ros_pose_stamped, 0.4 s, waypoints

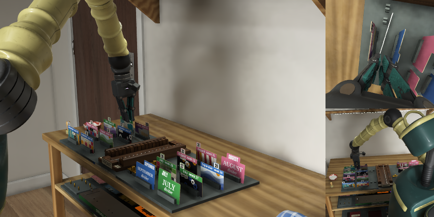R 839 67 96, 10 -4 -99, -89 45 -11, 8. Camera -486 -1029 541, 80 56 -24, 57 -82 -2
pose: {position: {x: 0.8391, y: 0.0669, z: 0.0959}, orientation: {x: -0.523, y: 0.850, z: -0.044, w: 0.029}}
gripper: {position: 0.0080}

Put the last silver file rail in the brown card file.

pose: {position: {x: 0.8469, y: 0.0640, z: 0.0265}, orientation: {x: -0.524, y: 0.851, z: -0.043, w: 0.026}}
gripper: {position: 0.0090}
